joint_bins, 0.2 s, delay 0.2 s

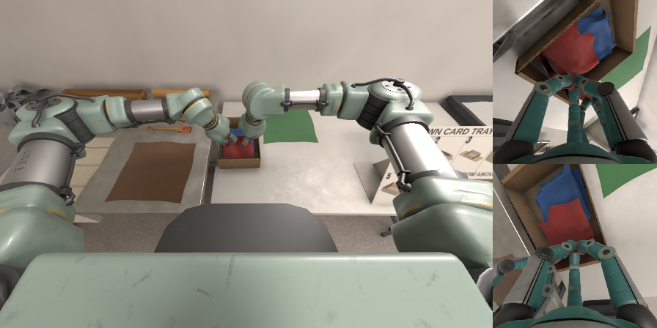R joints 85 19 -95 101 91 -90 -104, 542 -9 931, 32 11 -94, -75 -58 -32, 2, tips 0 -6 147, 7 7 148, -10 5 145. L joints 81 34 -94 109 -136 74 58, 536 67 926, 32 -30 -90, 94 2 33, 3, tips 0 7 148, 8 -6 148, -9 -7 147. Torso joints 400. Base. Head 0 57. Camera 97 1 1421, 54 0 -84, 0 -100 0

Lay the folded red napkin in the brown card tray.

126 123 127 115 129 129 118 3 128 128 128 128 128 128 128 128 128 124 126 130 117 132 122 122 8 128 128 128 128 128 128 128 128 128 128 128 128 128 128 128
